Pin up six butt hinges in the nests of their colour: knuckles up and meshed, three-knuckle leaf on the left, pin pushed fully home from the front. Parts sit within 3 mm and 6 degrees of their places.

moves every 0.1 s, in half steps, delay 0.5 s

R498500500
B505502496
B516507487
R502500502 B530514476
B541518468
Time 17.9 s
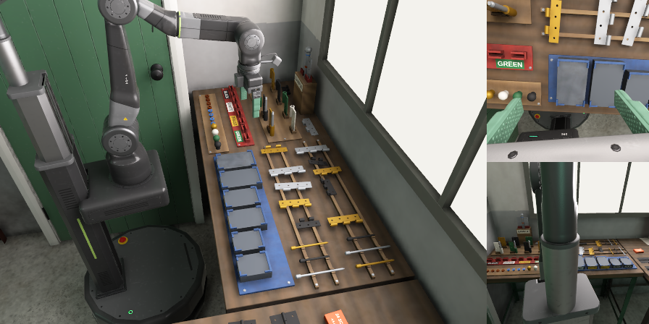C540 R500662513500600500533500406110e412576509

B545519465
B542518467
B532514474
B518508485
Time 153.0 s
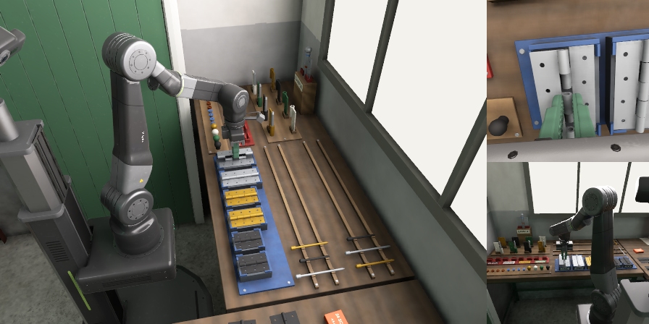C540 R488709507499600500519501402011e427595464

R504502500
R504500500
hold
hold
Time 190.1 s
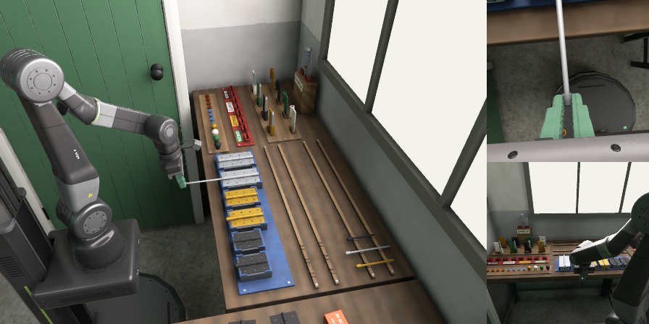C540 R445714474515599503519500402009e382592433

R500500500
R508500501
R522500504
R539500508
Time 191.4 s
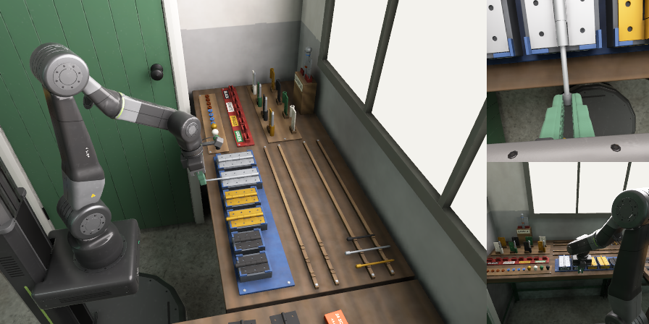C540 R463713477514599503519500402009e393593442

R514500503
hold
hold
R500500500500500500500
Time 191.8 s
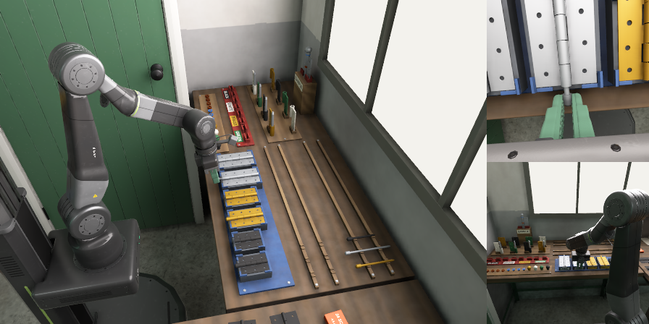C540 R472713479515599503519500402009e400595447

hold
hold
hold
hold
hold
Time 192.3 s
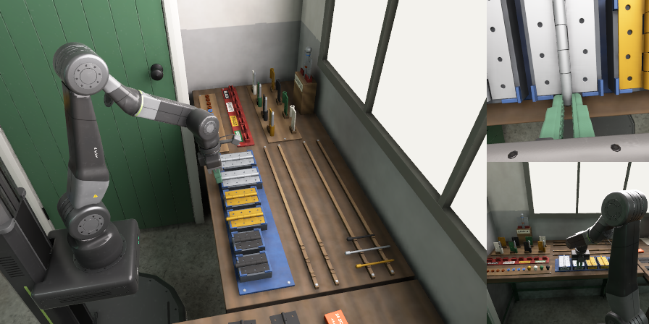C540 R474713480514599502519500402009e402596448

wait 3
R500500500500500500510
R500500500500500500506
hold
hold
R500490500502500500500
R502474500502500498500
R521460490502498496500
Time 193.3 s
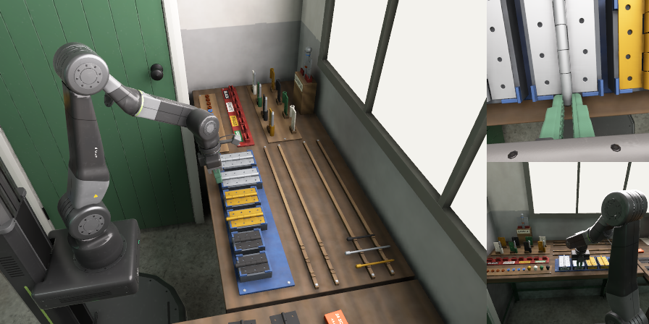C540 R474713480514599502519499402009e402596448

R551454471503500494500
R579476448503500492500
R602492435501500490500
R614498430501500490500
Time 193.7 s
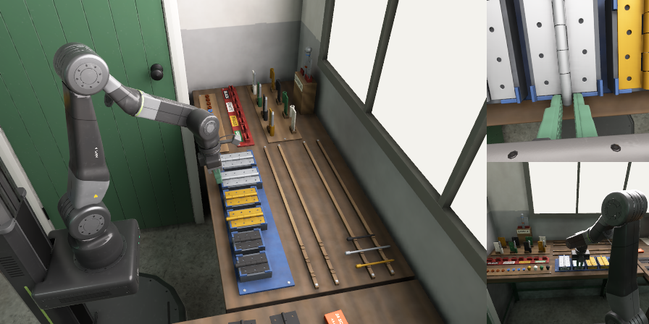C540 R474713479514599502519499402013e402596448

R617500428501500490500
R617500428503500488500
R617500428503500488500
R617500428501500488500
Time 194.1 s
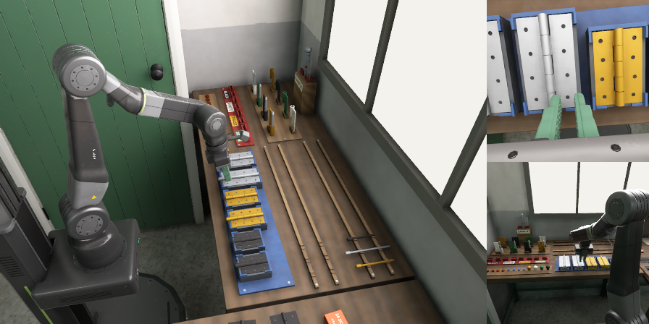C540 R485706474518598504520500402015e403595445

R618500430501502488500
R618498430501502488500
R617498428501500488500
R617498428503500488500
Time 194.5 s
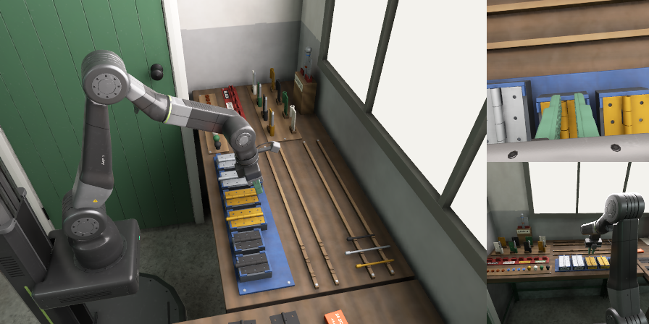C540 R511706458526597506520501402015e418600444

R618498430503500488500
R608502435501500490500
R593508444501500490500
R566516461501500492500
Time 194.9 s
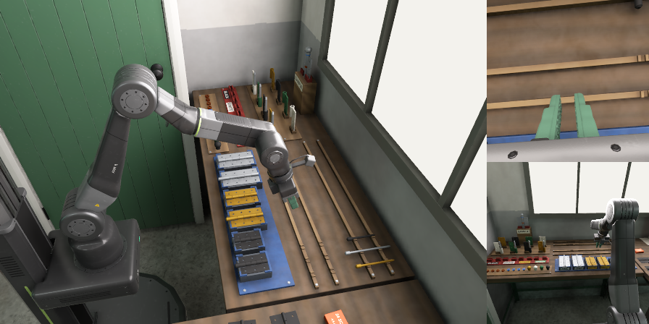C540 R537706442533594507519500402015e435608440

R532526481
R510524495
hold
R496502502
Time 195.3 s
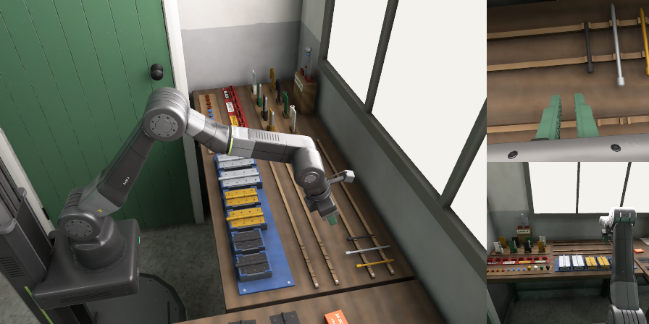C540 R563706427540591508520500402015e453620434

hold
hold
hold
hold
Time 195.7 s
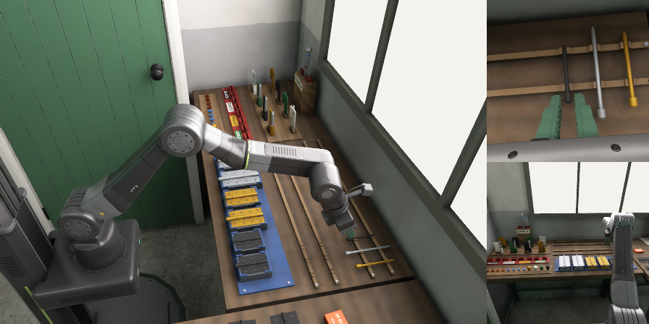C540 R573711421543590509520500402015e460628431

R496496502
hold
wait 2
R498508500500500500506
R498520500
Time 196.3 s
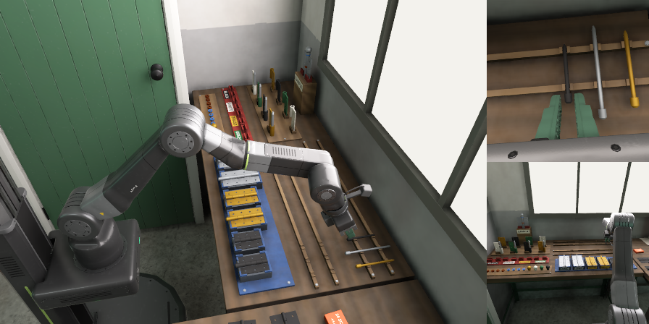C540 R572711421544590509520500402015e460628431

R500532500
R500536500
R498528500
R498516500500502498500
hold
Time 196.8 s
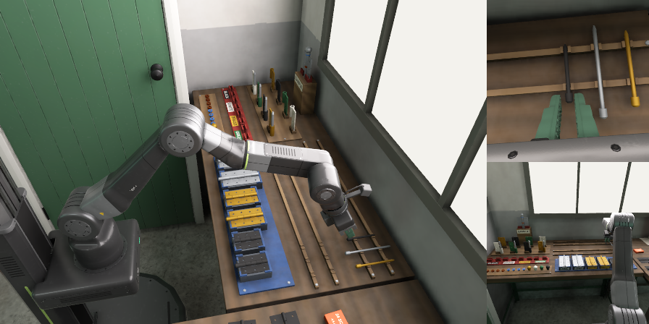C540 R572712422543590509520500402015e460628431

hold
R498498500
hold
R498498500500500500479
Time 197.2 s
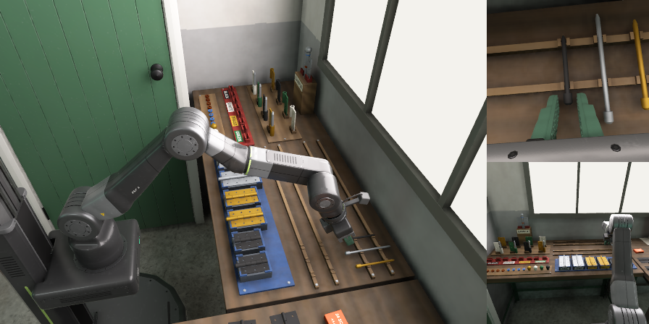C540 R572719422543590509520500402021e462630431

hold
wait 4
R498496500
R498482500
R494464501
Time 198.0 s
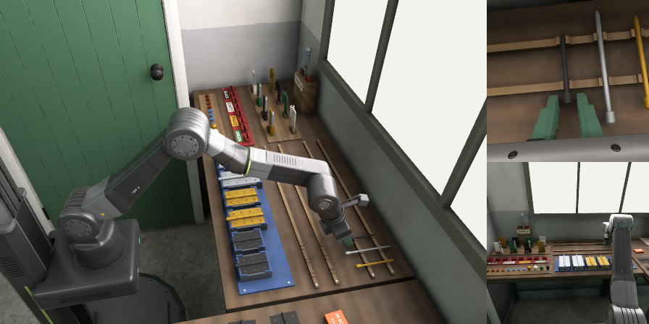C540 R572720421544589509519500402021e462630431

R478442500
R455430496
R415450491
R380480488
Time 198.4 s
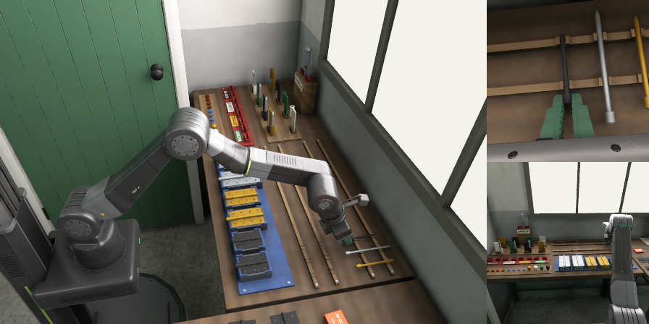C540 R572720421544589509519500402009e462630431

R366494487
R364498488
R364500486
R364500486
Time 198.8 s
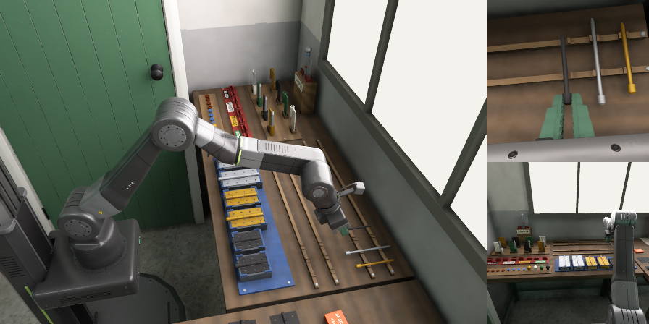C540 R565707421544589509519500402009e456623431

R364500486
R364500486
R364498486
R364498486
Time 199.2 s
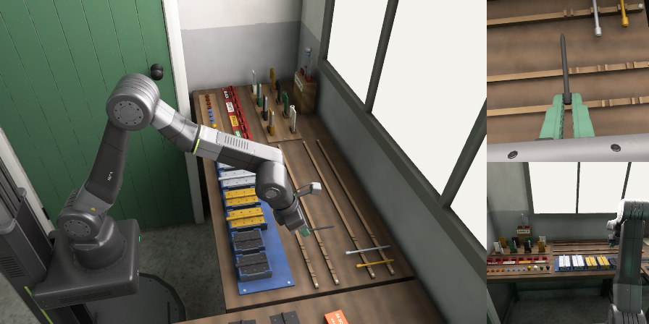C540 R536706418545589509519500402009e435607430

R366500485
R368502487
R384510490
R409522491
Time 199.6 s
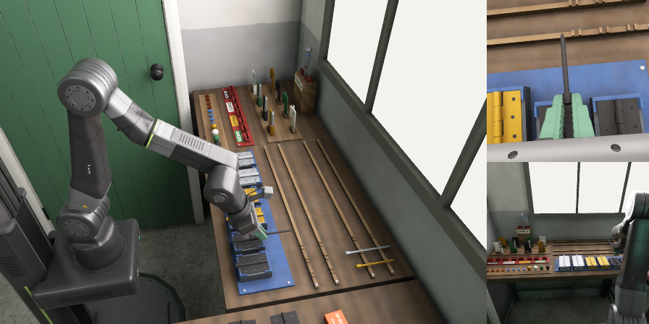C540 R510706415545589509519500402009e413597429

R449532493
R481532496
R498520500
hold
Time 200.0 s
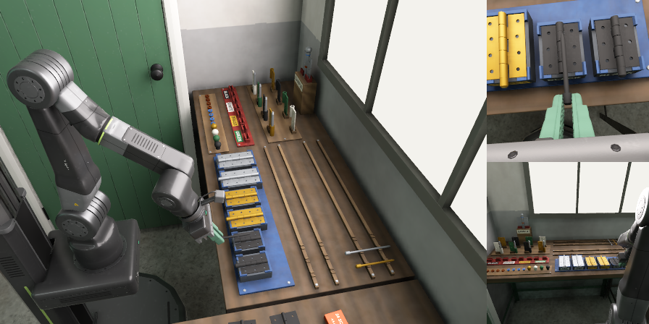C540 R480707411545589509519500402009e389592429

hold
hold
R500500500
hold
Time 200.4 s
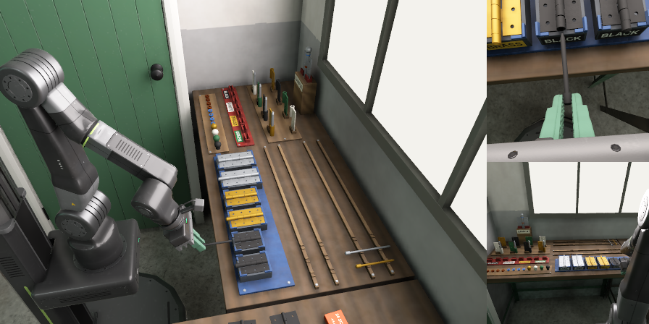C540 R467713410544589509519500402009e383592430

R504500502
R508500503
R510500503500498500500
R512500503
R512500503
R510500503
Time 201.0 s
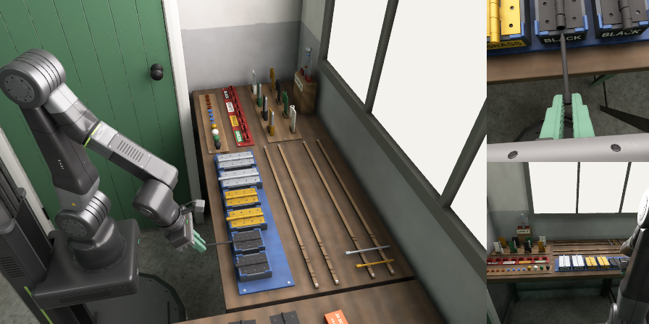C540 R467713410544589509519500402009e384592430

R508498503
hold
R500500500
hold
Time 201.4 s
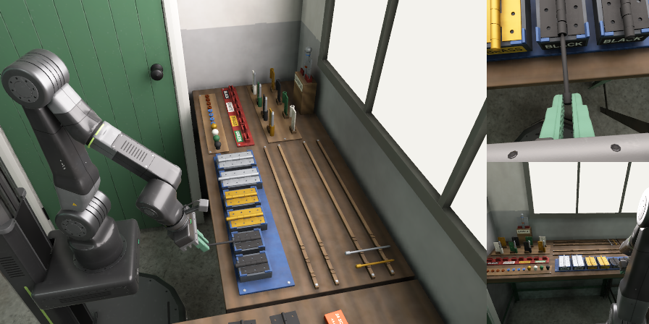C540 R470714411544589509520500402009e386592429

hold
hold
hold
R500500500
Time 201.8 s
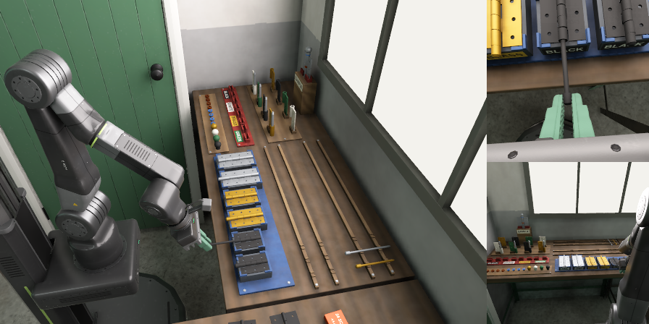C540 R471713411544589509520500402009e388592429

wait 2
R512500503
R527498505
R539498508
R545498510
R543498510
R535500509
